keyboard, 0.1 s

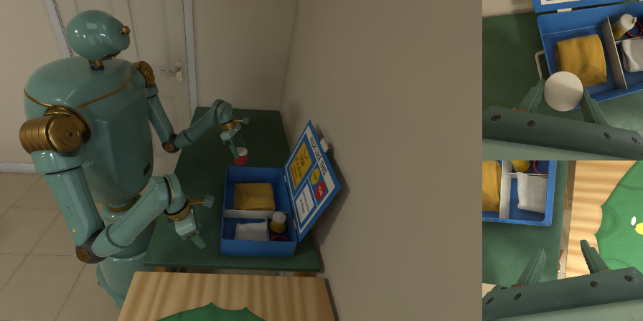R -89 631 478, 35 93 11, 30 0 -95, 61. L 31 654 949, 42 88 -21, -43 0 -90, 59. Base. Camera 1597, 3 59 80, 100 -5 0

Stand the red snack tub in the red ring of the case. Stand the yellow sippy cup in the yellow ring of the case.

L> x9 B 2 -14 -3.0
